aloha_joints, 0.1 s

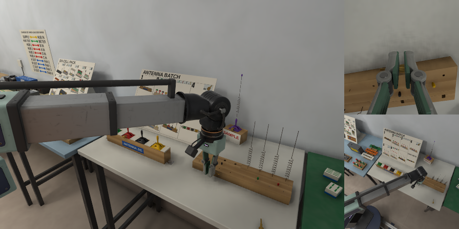R joints -56 84 145 146 0 -84 -25, 467 621 42, 0 0 -100, -99 16 0, 7. Torso joints 652. Base. Camera 665 128 476, -52 75 -41, 83 56 -2
[-0.979, 1.474, 0.145, 0.146, 0.001, -1.471, -0.428, 0.07, 0.652, 0.000, 0.000, 0.000]

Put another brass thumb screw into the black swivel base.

[-0.993, 1.496, 0.136, 0.138, 0.002, -1.494, -0.764, 0.00, 0.652, 0.000, 0.000, 0.000]
